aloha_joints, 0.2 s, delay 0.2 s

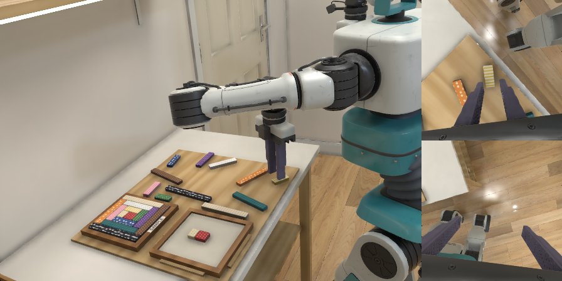R joints 115 54 -88 129 -65 98 -103, 316 -197 251, 0 0 -100, 0 -100 0, 128. L joints 86 57 -104 140 76 -81 -15, 283 200 50, 0 1 -100, -99 16 0, 34. Torso joints 353. Camera -473 916 669, 75 -50 -43, -59 -80 -11
[1.508, 0.996, -1.809, 2.443, 1.322, -1.417, -0.261, 0.26, 2.004, 0.942, -1.539, 2.245, -1.129, 1.708, -1.805, 1.00, 0.353]

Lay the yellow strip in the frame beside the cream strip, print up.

[1.486, 0.931, -1.809, 2.423, 1.301, -1.408, -0.246, 0.26, 2.003, 0.943, -1.538, 2.245, -1.128, 1.708, -1.805, 1.00, 0.353]
